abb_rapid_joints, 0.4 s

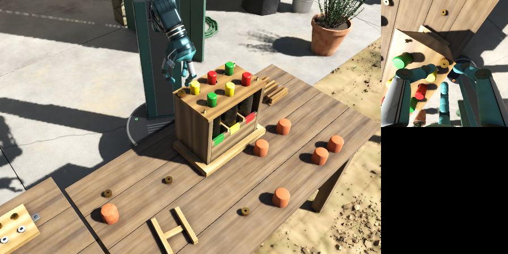R joints 6 43 90 22 -98 154, 612 -13 351, 0 0 -100, -87 -50 0, 43, tips 0 -30 153, 26 15 152, -26 15 152. Torso joints 744. Base. Camera 1495 -174 1037, -68 15 -72, 22 98 0
MoveAbsJ [5.9,42.5,90.1,22.4,-97.7,154.3], vmax, fine, tool0;
g_MoveTo 42.9;
Set_thumb [0.0,-29.9,152.8];
Set_index [25.7,14.8,152.4];
Set_middle [-25.6,14.8,152.2];
Set_torso [743.5];
Set_base [0.0,0.0,0.0];

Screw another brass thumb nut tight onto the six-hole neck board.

MoveAbsJ [6.0,43.3,87.6,22.4,-96.4,153.7], vmax, fine, tool0;
g_MoveTo 43.1;
Set_thumb [0.0,-29.4,152.1];
Set_index [25.6,14.6,152.5];
Set_middle [-25.8,14.3,152.6];
Set_base [28.5,-0.8,-3.6];
